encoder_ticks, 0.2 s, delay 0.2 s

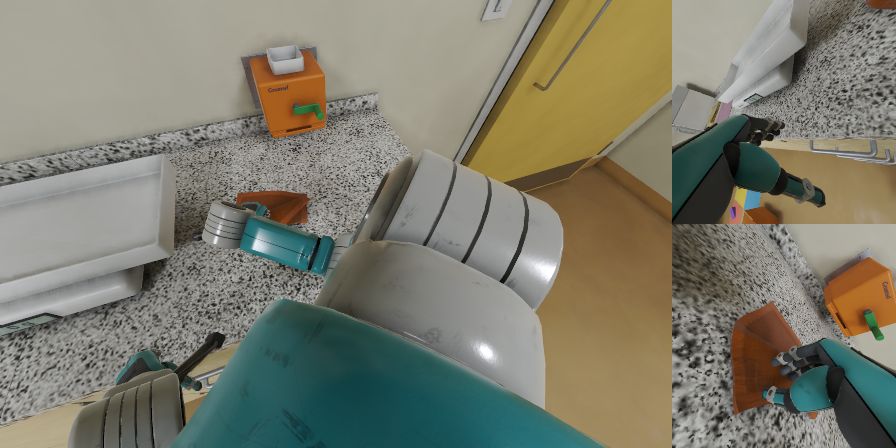R joints 11 15 -10 98 -21 -90 67, 338 -241 36, 2 -4 -100, 50 -87 5, 20, tips 7 16 83, 16 46 85, 1 47 84, -10 47 82, -21 48 74. L joints 10 11 -49 131 -15 -103 44, 254 19 100, 0 0 -100, -100 0 0, 63, tips 10 8 81, 14 -69 82, 3 -70 83, -8 -70 80, -19 -69 68. Torso joints 499. Camera 55 -64 477, 24 -49 -84, -90 -44 0
2172,2224,1935,3165,1814,1028,2815,20,7,16,83,16,46,85,1,47,84,-10,47,82,-21,48,74,2162,2178,1495,3544,1879,873,2554,63,10,8,81,14,-69,82,3,-70,83,-8,-70,80,-19,-69,68,499

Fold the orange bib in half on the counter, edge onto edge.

2162,2214,1926,3178,1801,1019,2822,49,8,1,82,14,60,83,2,59,83,-9,60,81,-19,61,71,2162,2178,1495,3544,1879,873,2554,63,10,8,81,14,-69,82,3,-70,83,-8,-70,80,-19,-69,68,499
